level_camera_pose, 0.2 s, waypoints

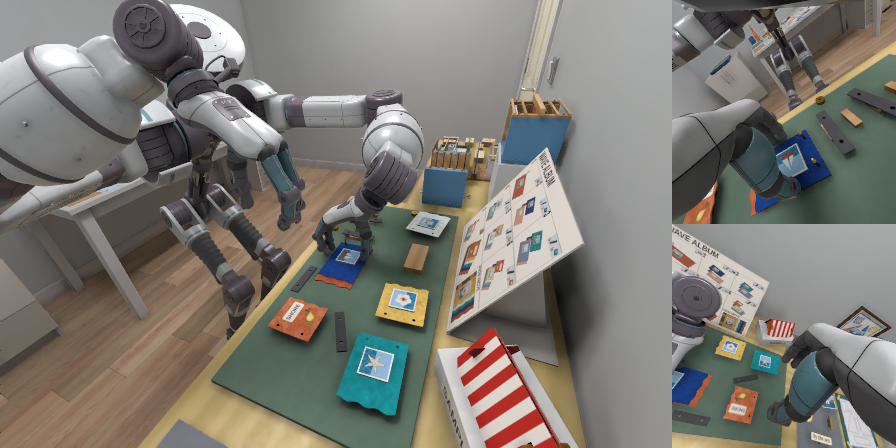R -123 215 409, 0 100 0, 81 0 -59, 79, tips 21 8 153, 30 108 155, 6 108 155. L -8 466 615, 0 100 0, 90 0 -43, 73, tips 21 -10 153, 30 -104 154, 6 -105 155. Camera 506, -4 53 85, 100 7 0
R469554352500600500581500441079t500500500i500500500m500500500 L498617404500600500590500457073t500500500i500500500m500500500

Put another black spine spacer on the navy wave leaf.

L498617404500600500590500457077t500501500i500498500m500498500
